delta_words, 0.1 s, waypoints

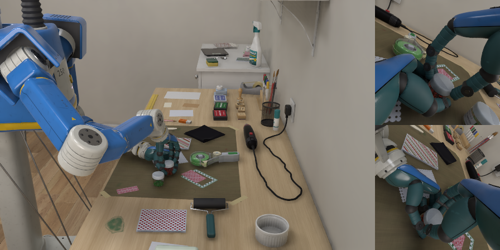R -73 647 1215, 0 100 -2, 57 1 82, 33, tips 15 24 124, 20 72 125, 4 72 125. L -62 681 1203, 30 33 -90, -95 0 -32, 11, tips 16 -26 124, 16 -58 124, 7 -46 60. Base. Camera 693, 0 38 92, 100 0 0

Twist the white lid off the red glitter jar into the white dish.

R up 4 tipaway 1 ccw 32 close 14t503535487i500474491m501485495 L right 1 tipaway 0 close 11t500464484i505523489m500501503 B500499500
